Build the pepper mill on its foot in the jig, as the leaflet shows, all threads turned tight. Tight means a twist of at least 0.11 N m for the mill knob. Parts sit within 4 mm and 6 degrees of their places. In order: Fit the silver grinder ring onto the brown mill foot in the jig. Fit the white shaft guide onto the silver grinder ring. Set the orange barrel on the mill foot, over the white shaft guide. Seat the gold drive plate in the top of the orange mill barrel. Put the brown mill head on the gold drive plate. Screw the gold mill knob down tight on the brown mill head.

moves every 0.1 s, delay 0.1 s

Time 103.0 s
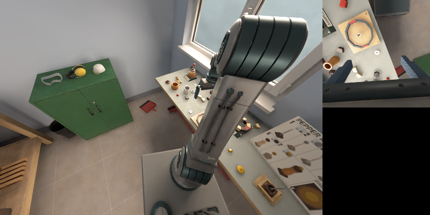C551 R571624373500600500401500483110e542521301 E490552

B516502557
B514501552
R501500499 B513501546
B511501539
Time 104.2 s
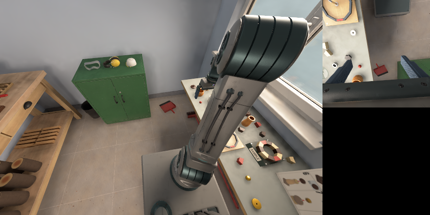C551 R571624373500600500401500483110e541521301 E490552

R502501502 B549497433
B555496425
B559495421
B560495422
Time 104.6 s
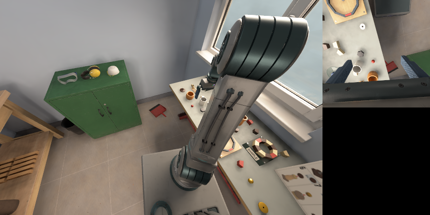C551 R572624373500600500401500483110e541521299 E491552

B558495426
B552496434
B544496445
B533497459
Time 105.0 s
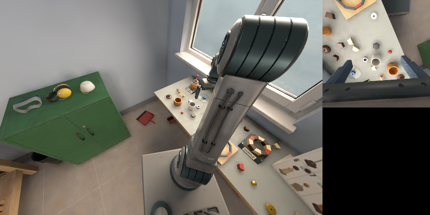C551 R572624372500600500401500483110e541521300 E491552

B521498475
hold
R498499498
hold
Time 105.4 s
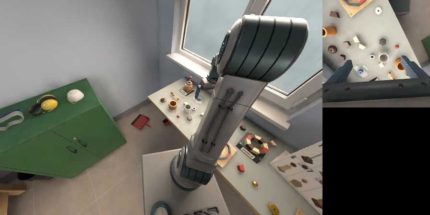C551 R571624373500600500401500483110e541521302 E490552

hold
hold
hold
B500500500
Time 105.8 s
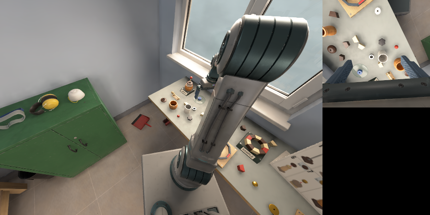C551 R571624373500600500401500483110e541521302 E490552

E492500
E470500
E438500
E405499
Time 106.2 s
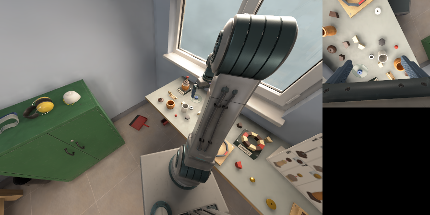C551 R549624382500600500405500468110e530521307 E482552

E377499
E359499
E351499
E355499
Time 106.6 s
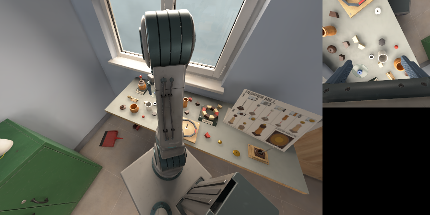C551 R458624383500600500439500421110e484521311 E448552

E371499
E398500
E433500
hold
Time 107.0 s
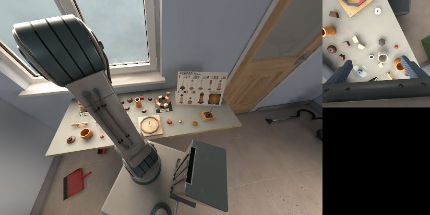C551 R401624353500600500477500403110e454521297 E423552

hold
hold
hold
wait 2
R500501502500501500460
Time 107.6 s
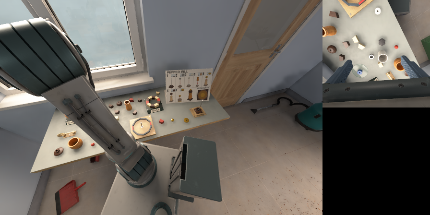C551 R397624350500600500480500402110e452521296 E422552

R503507510499503498460
R505515521499507496460
R508525533498511494478
R510533542498514492500
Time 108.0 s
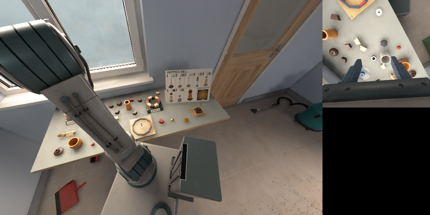C551 R399628356504600499473500404053e446525303 E422552

R508539544497517491500
R504544541496519490500
R496548533494521490500
R487551523493523489500
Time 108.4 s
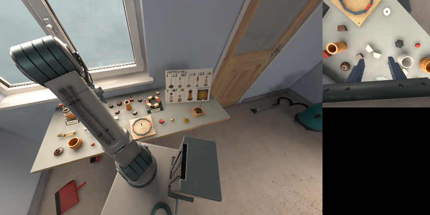C551 R402646373517598490449500414052e429540321 E422552

R476552507492523490500
R468550493492522491500
R463544482492520492500
R461538476493517494500
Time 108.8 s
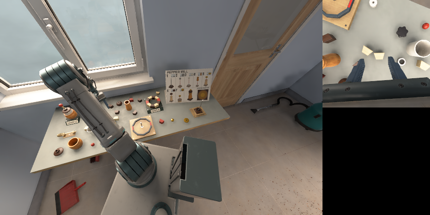C551 R389670374525592468421500439052e414564333 E422552

R464532475494514496500
R471525478495511497500
R479518484496508498500
R485512489497506499500
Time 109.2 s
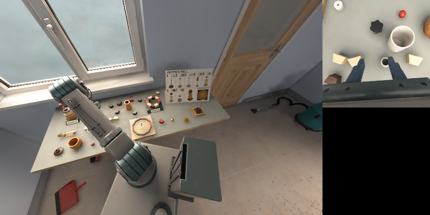C551 R376682365523587457412501453052e406577334 E422552

R493506495
hold
hold
R500499500
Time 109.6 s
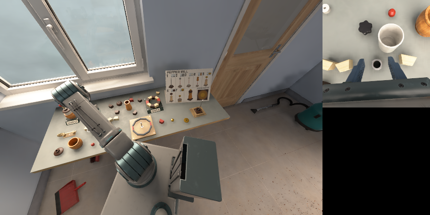C551 R374683363522587455410500456052e405579335 E422552

hold
R500505500
R500515500
R500520500
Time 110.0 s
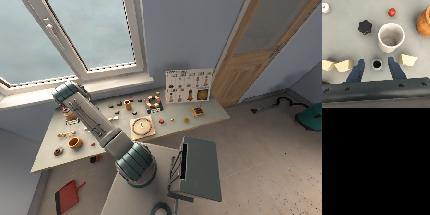C551 R374686363522587455410500456052e405581335 E421552

R500519500
R501513500
R500506500
hold
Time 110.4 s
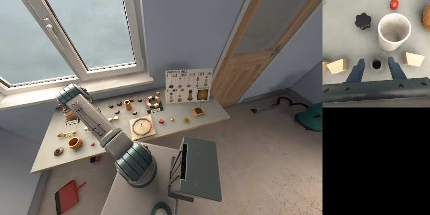C551 R374692363522587455410500456052e404585336 E422552

R500500500
hold
R500500500500500500460
R500500500500500500460
R500500500500500500462
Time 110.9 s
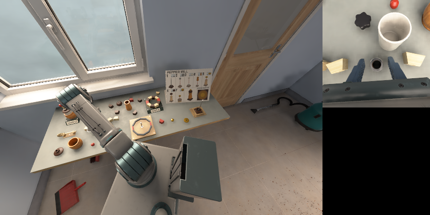C551 R374692363522587455410500456030e404585336 E422552

hold
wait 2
R501486500
R504471502499499500500
R518460509500498500500
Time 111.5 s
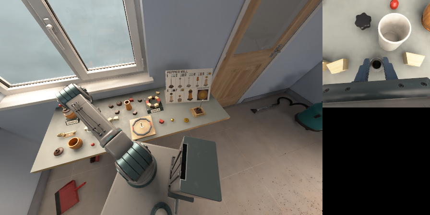C551 R374688364522587455410500455030e406581335 E422552

R533460518500496500500
R547469525500495500500
R556482530499495499500
R559488531499494500500
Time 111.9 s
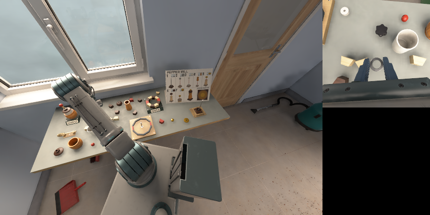C551 R390674372524587457413500450030e415569338 E422552

R559488530500494500500
R560488529501494500500
R561488528500494499500
R561488527500494499500
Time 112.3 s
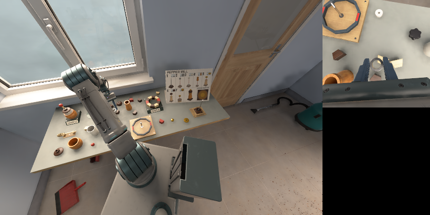C551 R416669385528587459418499443030e426563344 E422552

R561488526500494500500
R561488524500494500500
R562488523500494499500
R563488522500494499500
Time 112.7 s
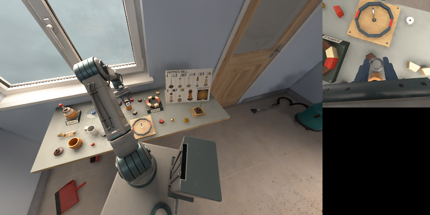C551 R443663395532587461423499436030e437560348 E422552

R563488521500494500500
R564487519501494500500
R564487517501494500500
R564487514500494500500
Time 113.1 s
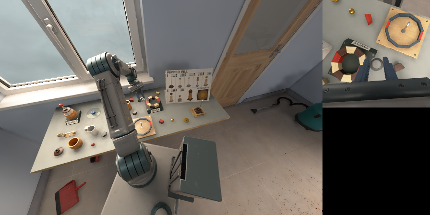C551 R470658404535587465430500429030e449557352 E422552

R565488512500494500500
R566488509500494500500
R566487507500494499500
R565487504501494499500
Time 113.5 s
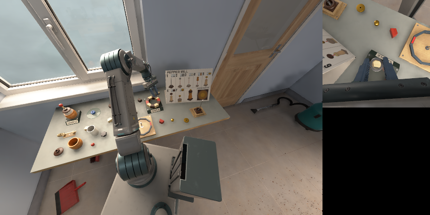C551 R499653408538587468436499423030e462555354 E422552

R565488501501494500500
R566488496500494500500
R566488493500494500500
R565488490500494500500
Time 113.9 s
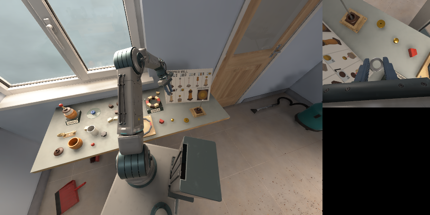C551 R528648408541587471443499418030e475553353 E421552

R565488489500495499500
R565488489500495499500
R564488489500494500500
R564490489501494500500
